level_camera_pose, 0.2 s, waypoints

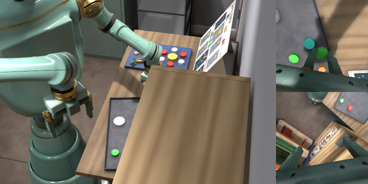R -215 870 771, 0 100 0, 80 0 61, 110. L 26 1259 1308, -1 100 -1, 53 1 85, 30. Base. Camera 1348, -2 70 72, 100 3 0
R446717443500600500580500561110 L506815577499600499553501585030 B500500500

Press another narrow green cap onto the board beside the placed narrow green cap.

L505815590499600500553501585000
